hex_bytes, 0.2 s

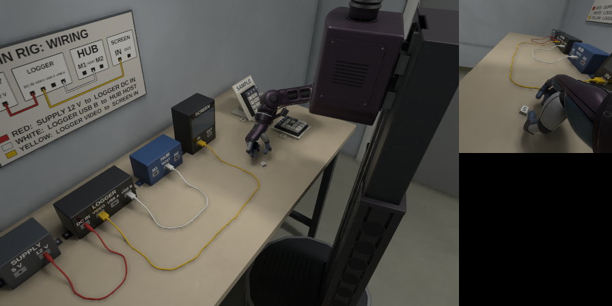R 111 701 851, 25 86 -45, -87 0 -49, 16, tips 14 19 91, 14 59 92, 5 37 63, -8 34 56, -18 33 50. Base. Camera 730, 0 63 78, 100 0 0

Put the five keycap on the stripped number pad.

800800800800800800CD0800800800800800800800800800800800800800800800800800800
